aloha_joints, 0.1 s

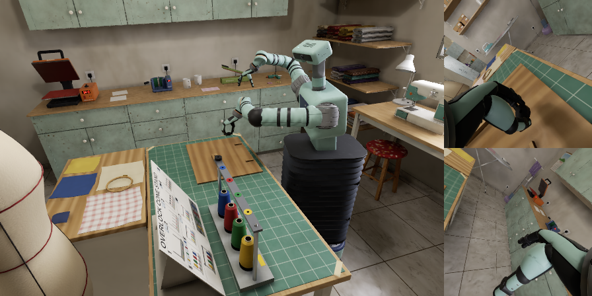R joints 138 116 -105 128 -130 103 -150, 399 -400 1141, 0 0 -100, 91 -42 0, 81, tips 13 -10 103, 18 89 104, 3 90 105. L joints 97 13 -78 80 91 -116 144, 518 -89 936, 0 0 -100, -95 -32 0, 21, tips 13 -21 104, 20 -55 106, 5 -55 105. Torso joints 229. Base. Camera 488 1316 1607, 5 -88 -48, -100 -3 -4
[1.689, 0.230, -1.368, 1.395, 1.585, -2.020, 2.510, 0.26, 0.013, -0.021, 0.104, 0.020, -0.055, 0.106, 0.005, -0.055, 0.105, 2.411, 2.023, -1.834, 2.242, -2.267, 1.804, -2.623, 1.00, 0.013, -0.010, 0.103, 0.018, 0.089, 0.104, 0.003, 0.090, 0.105, 0.229, 0.000, 0.000, 0.000]

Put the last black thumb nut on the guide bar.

[1.700, 0.233, -1.362, 1.397, 1.602, -2.030, 2.511, 0.08, 0.014, -0.029, 0.103, 0.019, -0.051, 0.105, 0.005, -0.052, 0.104, 2.411, 2.022, -1.834, 2.241, -2.267, 1.804, -2.623, 1.00, 0.013, -0.010, 0.103, 0.018, 0.089, 0.104, 0.003, 0.090, 0.105, 0.229, 0.000, 0.000, 0.000]
